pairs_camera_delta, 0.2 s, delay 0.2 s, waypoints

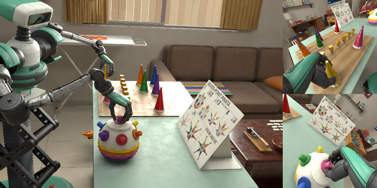R -92 102 1372, -7 92 38, 99 2 13, 23, tips 15 26 124, 21 63 126, 4 63 125, -12 64 122, -27 65 109. L -245 -134 2175, -19 98 -4, -95 -17 27, 34, tips 15 -20 124, 21 -69 126, 4 -69 125, -12 -70 121, -28 -73 109. Base. Camera 801, 7 -92 -37

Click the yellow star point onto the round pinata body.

R: position x=+0 y=-1 z=+0 rotation rx=-0.1 ry=+0.2 rz=+0.1 grip=-21 thumb thumb_x=+0 thumb_y=+4 thumb_z=+0 index index_x=+0 index_y=-2 index_z=+0 middle middle_x=+0 middle_y=-8 middle_z=+0 ring ring_x=+0 ring_y=-8 ring_z=+0 little little_x=+0 little_y=-8 little_z=+0 | L: position x=+0 y=-1 z=+0 rotation rx=+0.0 ry=+0.4 rz=+0.2 grip=-8 thumb thumb_x=+0 thumb_y=-2 thumb_z=+0 index index_x=+0 index_y=+9 index_z=+0 middle middle_x=-1 middle_y=+2 middle_z=+0 ring ring_x=+0 ring_y=+8 ring_z=+0 little little_x=+0 little_y=+8 little_z=+0 | base forward=+0 left=+0 turn_left=+0.0
